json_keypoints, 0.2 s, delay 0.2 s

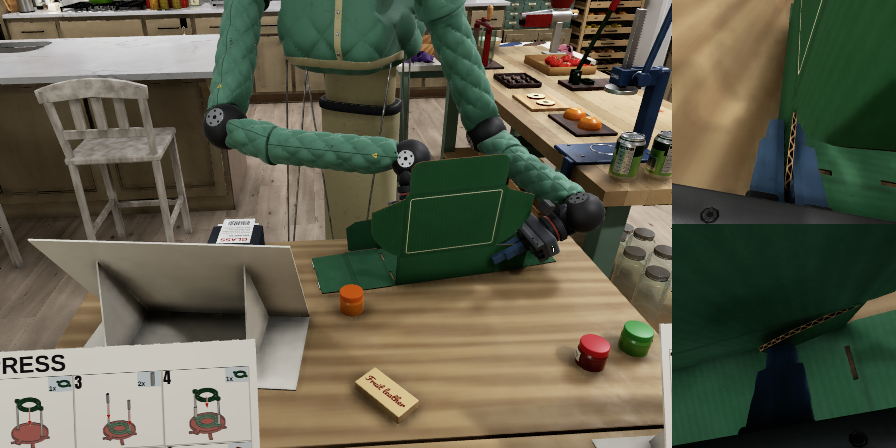R 556 405 843, 39 25 -88, 53 -85 -1, 0. L 477 561 826, 46 -76 -46, -84 -54 6, 3. Base. Camera 1483 616 1449, -80 -35 -49, -40 92 -2
{"right": {"points": [508.6, 374.6, 949.3, 550.2, 413.4, 843.2, 560.9, 396.5, 843.0]}, "left": {"points": [421.6, 652.6, 880.5, 467.1, 555.0, 826.2, 486.2, 567.3, 824.9]}, "base": [0.0, 0.0, 0.000]}

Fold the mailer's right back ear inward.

{"right": {"points": [499.9, 337.4, 948.7, 541.6, 376.3, 842.6, 552.2, 359.4, 842.5]}, "left": {"points": [422.0, 652.6, 880.5, 468.1, 555.7, 825.7, 484.9, 566.4, 824.7]}, "base": [0.1, 0.0, 0.000]}
